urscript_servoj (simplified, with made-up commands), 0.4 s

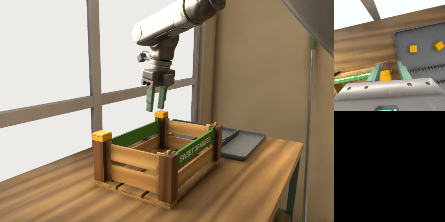R joints -18 62 43 2 68 -14, 763 171 141, 10 7 -99, 52 -86 -1, 46. Torso joints 484. Base. Camera -106 479 331, 91 -36 -22, -37 -93 2
servoj([-0.3180, 1.0891, 0.7428, 0.0392, 1.1868, -0.2392])
rq_move(147)
set_torso([0.484])
set_base([0.000, 0.000, 0.0000])

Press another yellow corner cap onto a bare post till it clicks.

servoj([-0.2073, 1.2435, 0.5065, 0.0582, 1.2312, -0.3165])
